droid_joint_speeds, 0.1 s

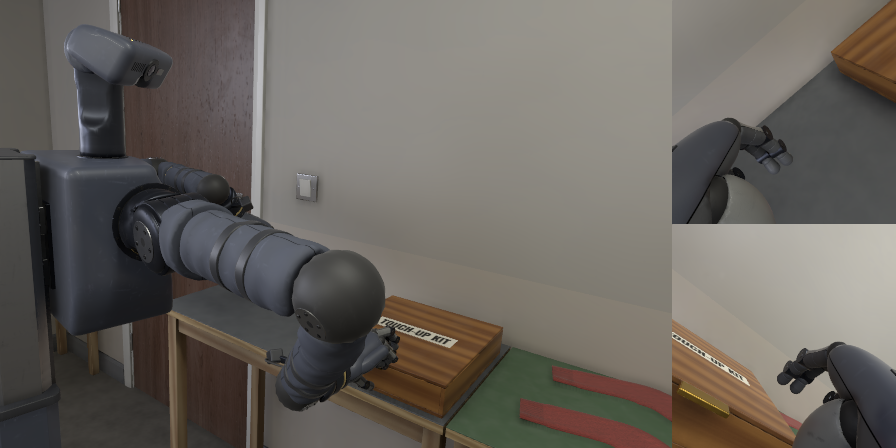R joints 7 94 -70 132 -70 -67 137, 405 -358 110, 77 1 -64, 64 1 77, 70, tips 15 5 124, 24 89 125, 6 89 125, -10 40 66, -21 39 59. L joints 89 40 -89 134 -133 90 -84, 452 81 193, 9 -7 -99, -100 -1 -9, 59, tips 15 -9 125, 24 -84 125, 7 -84 125, -10 -40 66, -21 -39 60. Torso joints 699. Base. Camera -266 -884 564, 69 69 -22, 71 -70 6

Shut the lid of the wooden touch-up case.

[-0.03, 0.28, -0.06, 0.06, 0.02, -0.14, 0.23, 0.14, 0.000, -0.060, 0.000, 0.000, 0.058, 0.000, 0.000, 0.059, 0.000, 0.000, 0.000, 0.000, 0.000, 0.000, 0.000, 0.00, 0.00, 0.00, 0.00, 0.00, 0.00, 0.00, 0.38, 0.000, 0.000, 0.000, 0.000, 0.000, 0.000, 0.000, 0.000, 0.000, 0.000, 0.000, 0.000, 0.000, 0.000, 0.000, 0.000, 0.000, 0.000, 0.00]
